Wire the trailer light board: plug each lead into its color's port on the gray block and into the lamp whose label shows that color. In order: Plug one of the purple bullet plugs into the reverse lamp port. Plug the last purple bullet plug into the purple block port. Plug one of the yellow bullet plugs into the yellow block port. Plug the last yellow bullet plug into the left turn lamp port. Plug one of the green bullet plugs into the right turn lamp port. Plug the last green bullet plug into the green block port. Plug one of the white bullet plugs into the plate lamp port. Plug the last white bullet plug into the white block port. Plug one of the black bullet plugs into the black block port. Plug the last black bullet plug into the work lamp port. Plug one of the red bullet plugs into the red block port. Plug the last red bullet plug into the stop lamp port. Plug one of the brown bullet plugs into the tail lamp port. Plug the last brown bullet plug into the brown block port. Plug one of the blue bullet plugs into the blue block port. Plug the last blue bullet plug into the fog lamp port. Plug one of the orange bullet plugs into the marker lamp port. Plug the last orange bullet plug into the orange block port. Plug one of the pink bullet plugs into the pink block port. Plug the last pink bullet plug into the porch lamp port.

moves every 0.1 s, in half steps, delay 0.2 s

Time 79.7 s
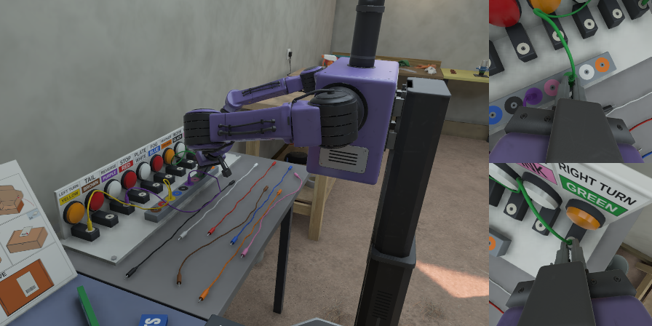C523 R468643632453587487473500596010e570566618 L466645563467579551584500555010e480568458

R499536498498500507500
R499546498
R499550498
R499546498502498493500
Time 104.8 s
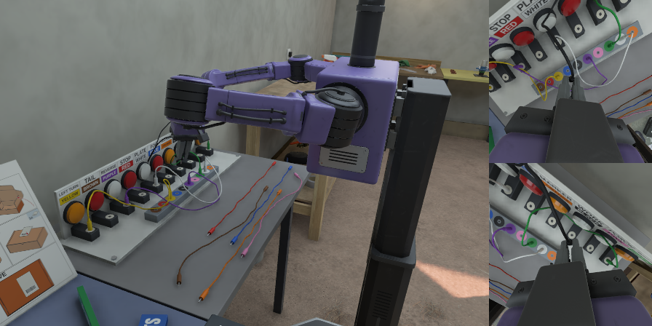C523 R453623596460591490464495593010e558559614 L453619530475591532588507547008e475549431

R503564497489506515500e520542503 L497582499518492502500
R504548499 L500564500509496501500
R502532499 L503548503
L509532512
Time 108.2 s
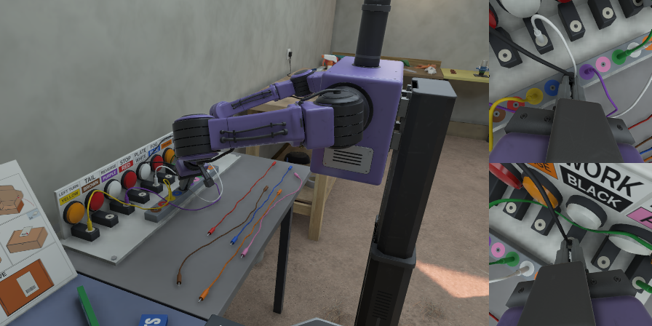C523 R453645596449585486471499596010e557569612 L454645536470585544584501554008e476565437

R500520500499498496500e510508503 L498520501499500496500
R503498501496498501500 L500496500504500499500
R502492499496498501500 L500492500
hold
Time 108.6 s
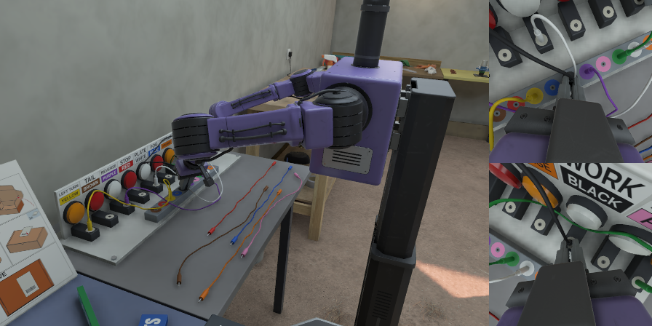C523 R453645596449585485471499596010e559569613 L454645536471585544584501554008e475565436

R502492499501500502500 L500490500
L500490500503500503500
hold
hold
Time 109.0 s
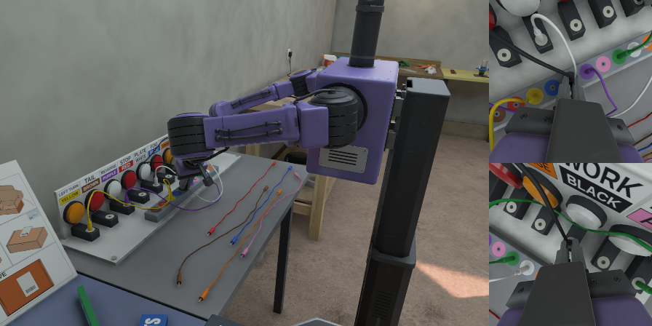C523 R453645596449585484470500595010e560569613 L454645536472585544584500554008e475564435

hold
R502492499499500503510 L500490500501500502510
R502492499499500503509
L503498497501500502500
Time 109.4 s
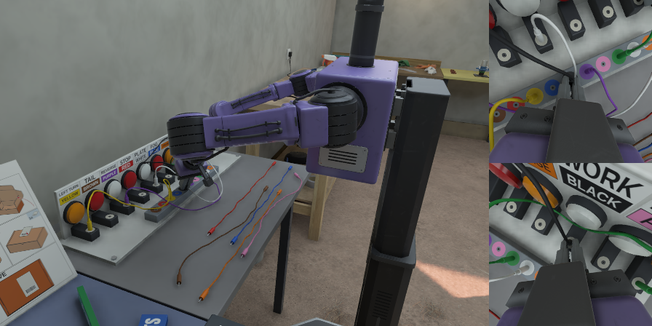C523 R453645596449584484470500595018e560569613 L454644536471585545584500554018e475564435

hold
R503502501 L501502497
R505494502 L502494495
R517482504503500497500 L506478489496502500500
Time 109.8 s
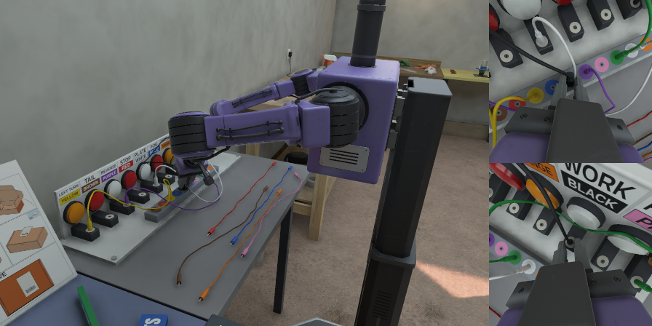C523 R453644597448584483470500595019e560569613 L454644536471584545584500554018e475564435

R528468506508496493500 L512462480489506500500
R545456511516492485500 L518446474480510497500e496454489
R559448514521486477500 L522432464469514497500e496444495
R575448516525484471500 L527424458462518495500
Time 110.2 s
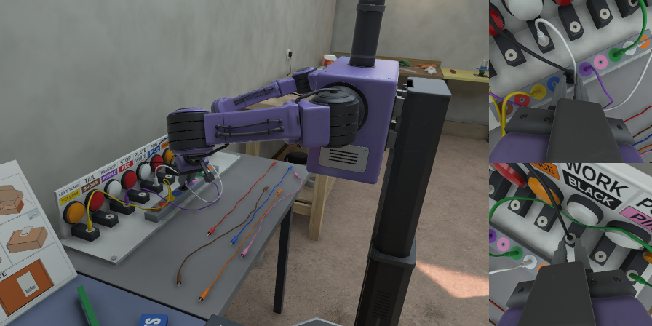C523 R457639597452586486468498595019e563565615 L456638533472587541585503552018e475559433

R584450517528482468500 L531420454457520495500
R592458516529482465500e529464514 L534422450455522496500
R595466517529482465500 L537424447454522496500
R596474516529482465500 L540428444454522496500
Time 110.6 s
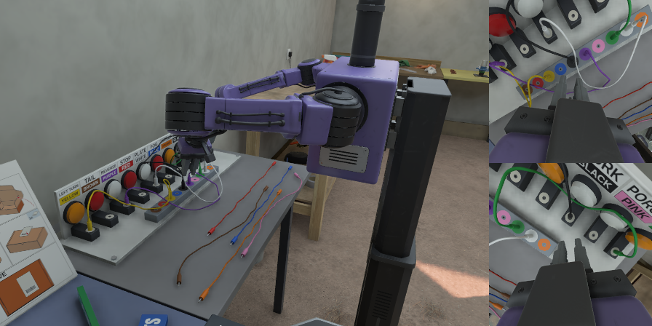C523 R470631600468595496458489590019e568558619 L460625526477595524591511541018e475548433

R596480515529482465500 L543432440454520496500e509440513
R598484514529482465500 L548442436455520496500
R598488514529480465500 L553454432455520496500
R599494513529482465500 L556474429453520495500
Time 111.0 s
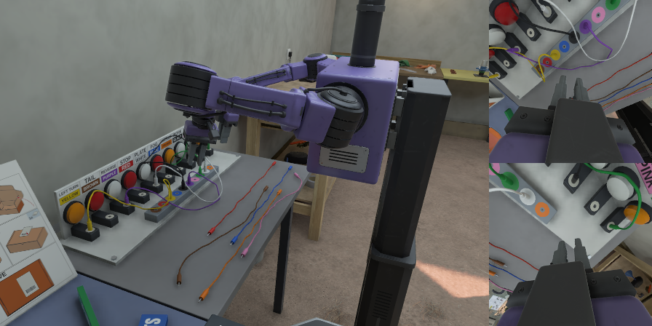C523 R486627603486598510446484583019e572553620 L467614516481598501595518525018e476537435

R599500511529482465500 L558496428453520495500e510466526
R599506511529482465500 L557522435454520496500e506484538
R597512512529482465500 L550544442454522496500
R594518511529480465500e507504502 L541562452454522496500
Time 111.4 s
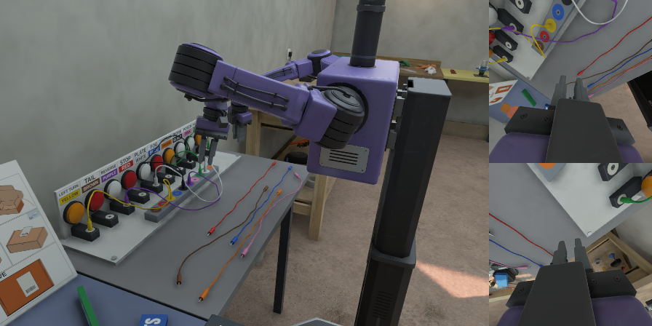C523 R503626605503596527435482573019e576550621 L477612505482596478597520509018e478531438

R592526510529482465500e503508501 L534574461455520496500
R589534509529482465500e496512500 L528582472455520496500
R587542509530482467500 L522588479455520496500
R578548508530482467500 L516588485455520496500e514562593
